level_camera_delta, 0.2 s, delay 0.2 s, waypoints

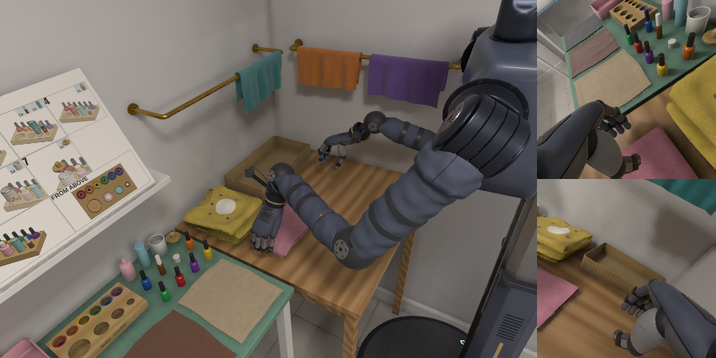R 158 741 1119, -23 97 -5, -82 -17 55, 32, tips 15 23 124, 21 70 125, 4 71 125, -13 71 121, -27 73 109. L -73 795 822, 5 95 30, 56 -27 78, 41, tips 15 -19 124, 21 -75 126, 4 -75 125, -12 -75 122, -28 -78 109. Base. Camera 858, -5 58 82, 100 8 0

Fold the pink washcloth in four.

R500500500500500500501t500499500i500501500m500500500r500500500l500500500 L504517511488498506501t500501500i500500500m500500500r500500500l500500500 B500500500
